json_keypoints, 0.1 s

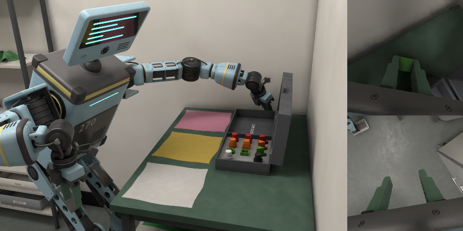R 384 -415 115, 0 1 -100, 97 -22 0, 48. L 637 697 36, 25 47 -85, 87 -49 -1, 21. Base. Camera 1105 -1007 718, -48 79 -37, 86 50 -5
{"right": {"points": [383.6, -416.0, 235.2, 350.4, -407.4, 115.3, 416.7, -422.5, 115.1]}, "left": {"points": [606.7, 640.9, 137.9, 655.1, 686.7, 36.0, 619.4, 707.0, 36.4]}, "base": [0.0, 0.0, 0.000]}

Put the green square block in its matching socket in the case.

{"right": {"points": [383.6, -416.2, 235.1, 350.4, -407.6, 115.2, 416.8, -422.7, 115.0]}, "left": {"points": [605.8, 641.3, 157.6, 651.6, 688.5, 55.7, 621.0, 705.9, 56.1]}}
